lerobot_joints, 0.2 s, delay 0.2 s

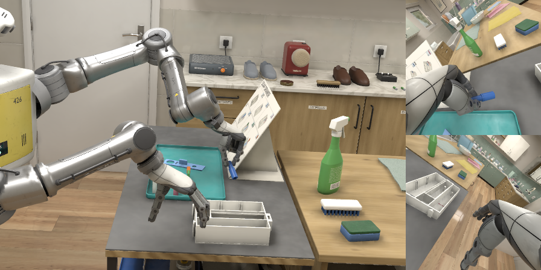R joints 73 43 -48 85 -118 75 -149, 711 -63 134, 2 1 -100, 93 37 2, 104, tips 9 -10 133, 25 112 135, 7 113 135, -11 113 131. L joints 99 73 -109 112 64 -77 114, 674 390 112, -2 1 -100, -65 -76 0, 2, tips 16 -37 134, 17 -61 135, 7 -49 68, -11 -46 60. Torso joints 645. Base. Camera 1211 -1120 760, -37 87 -33, 91 41 6
{"right_j1.pos": 73.5, "right_j2.pos": 42.7, "right_j3.pos": -48.5, "right_j4.pos": 84.8, "right_j5.pos": -118.2, "right_j6.pos": 74.8, "right_j7.pos": -149.5, "right_grip.pos": 100, "right_thumb_x.pos": 8.8, "right_thumb_y.pos": -10.0, "right_thumb_z.pos": 133.1, "right_index_x.pos": 24.9, "right_index_y.pos": 112.3, "right_index_z.pos": 134.9, "right_middle_x.pos": 6.5, "right_middle_y.pos": 112.7, "right_middle_z.pos": 135.3, "right_ring_x.pos": -11.4, "right_ring_y.pos": 113.1, "right_ring_z.pos": 131.3, "left_j1.pos": 99.3, "left_j2.pos": 73.3, "left_j3.pos": -109.0, "left_j4.pos": 112.2, "left_j5.pos": 64.1, "left_j6.pos": -76.7, "left_j7.pos": 114.2, "left_grip.pos": 2, "left_thumb_x.pos": 16.3, "left_thumb_y.pos": -36.7, "left_thumb_z.pos": 134.3, "left_index_x.pos": 17.3, "left_index_y.pos": -61.3, "left_index_z.pos": 135.1, "left_middle_x.pos": 6.8, "left_middle_y.pos": -48.6, "left_middle_z.pos": 67.7, "left_ring_x.pos": -11.0, "left_ring_y.pos": -46.5, "left_ring_z.pos": 60.5, "t1.pos": 645.0, "forward.pos": 0.0, "left.pos": 0.0, "turn_left.pos": 0.0}

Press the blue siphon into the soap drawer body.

{"right_j1.pos": 73.5, "right_j2.pos": 42.7, "right_j3.pos": -48.5, "right_j4.pos": 84.8, "right_j5.pos": -118.1, "right_j6.pos": 74.8, "right_j7.pos": -149.5, "right_grip.pos": 100, "right_thumb_x.pos": 8.8, "right_thumb_y.pos": -9.9, "right_thumb_z.pos": 133.1, "right_index_x.pos": 24.9, "right_index_y.pos": 112.2, "right_index_z.pos": 134.9, "right_middle_x.pos": 6.5, "right_middle_y.pos": 112.7, "right_middle_z.pos": 135.4, "right_ring_x.pos": -11.4, "right_ring_y.pos": 113.0, "right_ring_z.pos": 131.4, "left_j1.pos": 103.1, "left_j2.pos": 67.0, "left_j3.pos": -113.1, "left_j4.pos": 108.9, "left_j5.pos": 72.0, "left_j6.pos": -88.1, "left_j7.pos": 103.9, "left_grip.pos": 0, "left_thumb_x.pos": 16.3, "left_thumb_y.pos": -50.8, "left_thumb_z.pos": 129.2, "left_index_x.pos": 19.2, "left_index_y.pos": -49.4, "left_index_z.pos": 130.9, "left_middle_x.pos": 6.8, "left_middle_y.pos": -48.4, "left_middle_z.pos": 68.1, "left_ring_x.pos": -11.0, "left_ring_y.pos": -46.5, "left_ring_z.pos": 60.4, "t1.pos": 644.5, "forward.pos": 0.0, "left.pos": 0.0, "turn_left.pos": 0.0}
